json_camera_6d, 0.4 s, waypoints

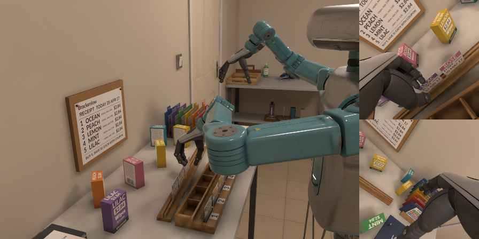R 234 -165 1251, 3 95 31, -93 -8 35, 96, tips 15 -12 123, 21 106 124, 4 106 125. L 37 144 1022, 4 96 29, 95 5 -30, 22, tips 15 -29 124, 21 -65 125, 4 -65 125. Base. Camera 1406, -3 -95 -30
{"right": {"position": [0.234, -0.165, 1.251], "rotation": [-0.355, 0.296, -0.887, -0.934, -0.082, 0.347], "gripper": 0.096, "thumb": [0.015, -0.012, 0.123], "index": [0.021, 0.106, 0.124], "middle": [0.004, 0.106, 0.125]}, "left": {"position": [0.037, 0.144, 1.022], "rotation": [0.304, -0.289, 0.908, 0.952, 0.055, -0.301], "gripper": 0.022, "thumb": [0.015, -0.029, 0.124], "index": [0.021, -0.065, 0.125], "middle": [0.004, -0.065, 0.125]}, "base": [0.000, 0.000, 0.000]}

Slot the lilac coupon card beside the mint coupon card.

{"right": {"position": [0.234, -0.165, 1.251], "rotation": [-0.355, 0.295, -0.887, -0.934, -0.082, 0.347], "gripper": 0.096, "thumb": [0.015, -0.012, 0.123], "index": [0.021, 0.106, 0.124], "middle": [0.004, 0.106, 0.125]}, "left": {"position": [0.002, 0.153, 1.037], "rotation": [0.271, -0.297, 0.916, 0.962, 0.049, -0.268], "gripper": 0.022, "thumb": [0.015, -0.028, 0.124], "index": [0.021, -0.065, 0.125], "middle": [0.004, -0.065, 0.125]}, "base": [0.000, 0.000, 0.000]}
